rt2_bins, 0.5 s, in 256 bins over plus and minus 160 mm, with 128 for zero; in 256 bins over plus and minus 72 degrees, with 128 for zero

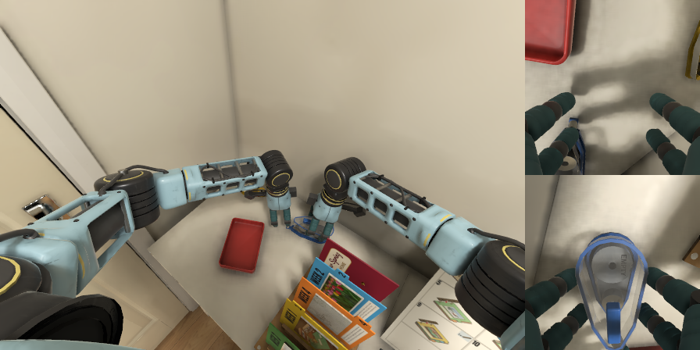R 514 15 48, -4 11 -99, -99 -11 3, 53, tips 19 -35 130, 19 34 132, -19 29 131, -19 -28 131. L 533 128 31, 15 -7 -99, 92 38 11, 64, tips 19 40 131, 19 -40 131, -19 -40 132, -19 40 131. Base. Camera 126 29 675, 61 24 -75, 36 -93 0

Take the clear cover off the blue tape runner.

0 128 128 129 128 128 128 168 128 128 128 128 128 128 128 128 128 128 128 128 128 128 129 128 128 128 108 128 128 128 128 128 128 128 129 127 128 128 128 128 128 128
